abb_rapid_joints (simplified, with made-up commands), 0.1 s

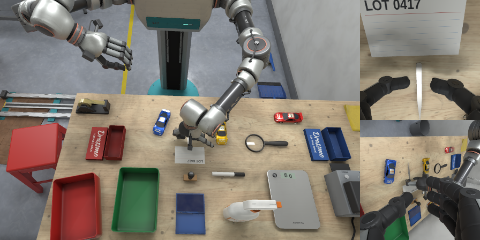R joints 98 48 -60 103 126 -82 -25, 551 -146 343, -1 71 -71, -1 71 71, 19, tips 0 -19 145, 23 18 146, 0 18 146, -23 18 146. L joints 93 14 -106 54 -78 80 -57, 671 90 19, 0 0 -100, -9 -100 0, 26, tips 0 23 129, 23 -103 129, 0 -21 131, -23 -103 129. Torso joints 672. Base. Camera 1058 33 921, -47 2 -88, -3 100 3
T_ROB_R: MoveAbsJ [97.8,47.8,-60.4,103.4,125.6,-82.0,-24.6], v10, fine, tool0;
T_ROB_R: g_MoveTo 19.4;
T_ROB_R: Set_thumb [0.0,-19.4,144.8];
T_ROB_R: Set_index [23.0,17.7,146.5];
T_ROB_R: Set_middle [0.0,17.7,146.5];
T_ROB_R: Set_ring [-23.0,17.7,146.5];
T_ROB_L: MoveAbsJ [93.3,13.8,-105.5,54.0,-78.5,80.2,-56.7], v10, fine, tool0;
T_ROB_L: g_MoveTo 26.0;
T_ROB_L: Set_thumb [0.0,22.8,128.8];
T_ROB_L: Set_index [23.0,-102.7,129.0];
T_ROB_L: Set_middle [0.0,-20.9,130.6];
T_ROB_L: Set_ring [-23.0,-102.7,129.0];
Set_torso [672.3];
Set_base [0.0,0.0,0.0];

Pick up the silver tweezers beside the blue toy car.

T_ROB_R: MoveAbsJ [97.8,47.8,-60.4,103.4,125.6,-82.0,-24.5], v10, fine, tool0;
T_ROB_R: Set_thumb [0.0,-19.8,145.0];
T_ROB_R: Set_index [23.0,18.0,147.0];
T_ROB_R: Set_middle [0.0,18.0,147.0];
T_ROB_R: Set_ring [-23.0,18.0,147.0];
T_ROB_L: MoveAbsJ [93.1,13.1,-105.5,52.1,-78.4,80.3,-57.8], v80, fine, tool0;
T_ROB_L: g_MoveTo 25.8;
T_ROB_L: Set_thumb [0.0,22.5,128.7];
T_ROB_L: Set_index [23.0,-103.0,129.4];
T_ROB_L: Set_middle [0.0,-21.1,130.8];
T_ROB_L: Set_ring [-23.0,-103.0,129.4];
